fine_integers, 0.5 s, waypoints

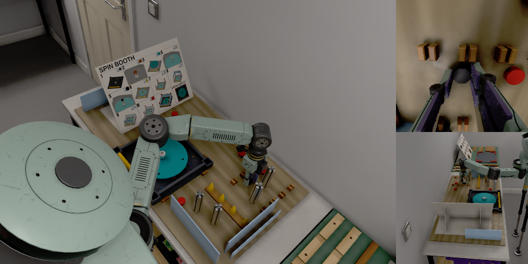R 759 -1 37, 1 -8 -100, 100 5 0, 28. Base. Camera 108 -318 1023, 48 47 -74, 77 -63 9
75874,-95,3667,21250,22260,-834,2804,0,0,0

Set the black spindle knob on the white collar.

75062,923,15857,21439,22065,-826,1851,-4,11,0
